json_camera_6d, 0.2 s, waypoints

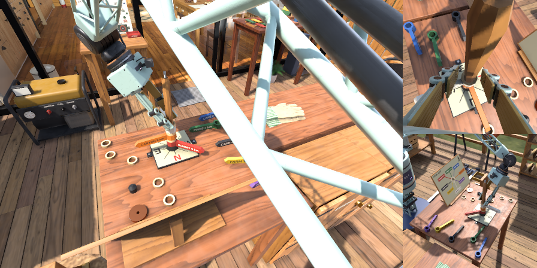R -123 -57 730, 50 67 55, -9 67 -73, 56. Base. Camera 617, 3 -74 -68
{"arm": {"position": [-0.123, -0.057, 0.730], "rotation": [0.860, -0.316, -0.401, -0.094, 0.674, -0.733], "gripper": 0.056}, "base": [0.000, 0.000, 0.000]}

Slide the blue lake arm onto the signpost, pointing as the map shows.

{"arm": {"position": [-0.127, -0.060, 0.727], "rotation": [0.860, -0.316, -0.401, -0.094, 0.674, -0.733], "gripper": 0.056}, "base": [0.000, 0.000, 0.000]}
